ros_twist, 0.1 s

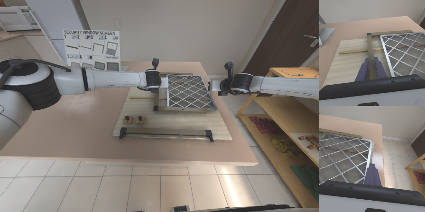R 657 -364 927, 76 -9 -65, -12 -99 0, 0. L 696 -41 938, 76 -13 -64, -11 -99 6, 23. Base. Head -5 45. Camera 152 -8 1313, 70 -6 -71, -9 -100 0

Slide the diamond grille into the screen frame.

right_twist: {linear: {x: 0.000, y: 0.000, z: 0.000}, angular: {x: 0.00, y: 0.00, z: 0.00}}
right_gripper: {position: 0.000}
left_twist: {linear: {x: -0.009, y: -0.071, z: -0.013}, angular: {x: 0.17, y: -0.09, z: 0.00}}
left_gripper: {position: 0.000}
cmd_vel: {linear: {x: 0.000, y: 0.000}, angular: {z: 0.00}}
head: {pan: 0.00, tilt: 0.00}
